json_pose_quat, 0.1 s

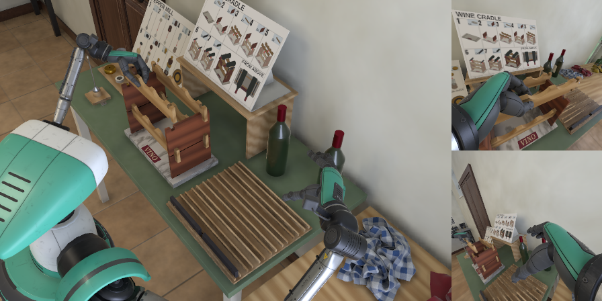R 511 -293 1315, -1 85 -53, 88 26 40, 96, tips 15 -12 123, 21 106 124, 4 106 125, -13 107 122, -28 104 102. L 486 419 1170, 1 -71 -71, -98 13 -14, 7, tips 15 -35 125, 21 -58 126, 4 -56 125, -12 -53 121, -28 -53 109. Base. Camera -35 -736 2087, 42 56 -71, 79 -61 0
{"right": {"position": [0.511, -0.293, 1.315], "rotation": [0.252, -0.445, -0.752, -0.417], "gripper": 0.096, "thumb": [0.015, -0.012, 0.123], "index": [0.021, 0.106, 0.124], "middle": [0.004, 0.106, 0.125], "ring": [-0.013, 0.107, 0.122], "little": [-0.028, 0.104, 0.102]}, "left": {"position": [0.486, 0.419, 1.170], "rotation": [0.241, 0.588, -0.712, 0.298], "gripper": 0.007, "thumb": [0.015, -0.035, 0.125], "index": [0.021, -0.058, 0.126], "middle": [0.004, -0.056, 0.125], "ring": [-0.012, -0.053, 0.121], "little": [-0.028, -0.053, 0.109]}, "base": [0.000, 0.000, 0.000]}

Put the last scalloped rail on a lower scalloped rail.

{"right": {"position": [0.511, -0.294, 1.315]}, "left": {"position": [0.487, 0.419, 1.165], "rotation": [0.240, 0.588, -0.713, 0.296], "gripper": 0.000, "thumb": [0.015, -0.053, 0.118], "index": [0.020, -0.047, 0.121], "middle": [0.004, -0.052, 0.123], "ring": [-0.012, -0.049, 0.120], "little": [-0.028, -0.054, 0.109]}}
